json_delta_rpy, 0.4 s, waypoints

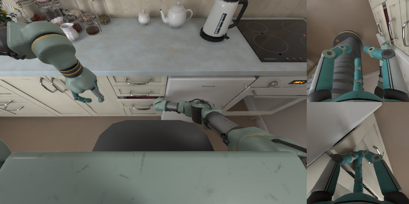R 555 -43 551, 52 0 -86, -43 86 -26, 0, tips 0 -5 145, 7 2 146, -3 4 145. L 349 247 980, 0 0 -100, 100 1 0, 34, tips 0 25 146, 22 -13 146, -21 -13 147. Base. Head 0 60. Camera 92 2 1384, 50 0 -87, 0 -100 0

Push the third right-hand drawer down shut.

{"right": {"position": {"x": 12.0, "y": 0.7, "z": 1.3}, "rotation": {"roll": -0.2, "pitch": -0.9, "yaw": 0.1}, "grip": 0.36, "thumb": {"thumb_x": 0.0, "thumb_y": 29.5, "thumb_z": -23.4}, "index": {"index_x": -39.0, "index_y": -21.0, "index_z": -40.0}, "middle": {"middle_x": 35.1, "middle_y": -22.8, "middle_z": -38.0}}, "left": {"rotation": {"roll": 0.0, "pitch": 0.1, "yaw": 0.0}, "thumb": {"thumb_x": 0.0, "thumb_y": 0.1, "thumb_z": 0.0}, "index": {"index_x": 0.5, "index_y": 0.4, "index_z": 0.5}, "middle": {"middle_x": 0.1, "middle_y": 0.0, "middle_z": 0.0}}, "base": {"forward": -0.1, "left": 0.0, "turn_left": 0.0}}
